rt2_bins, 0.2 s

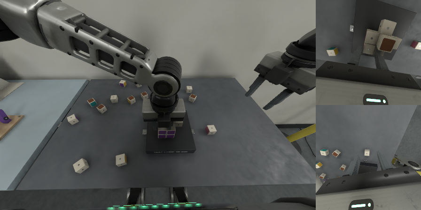R 338 -325 1011, 0 0 -100, -94 -35 0, 51. L 306 -24 916, 5 0 -100, -2 -100 0, 38. Base. Head -2 49. Camera 118 -3 1245, 66 -2 -75, -3 -100 0

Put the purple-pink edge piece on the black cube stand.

0 128 128 128 128 128 128 138 130 134 130 128 136 128 166 128 128 128 128 128
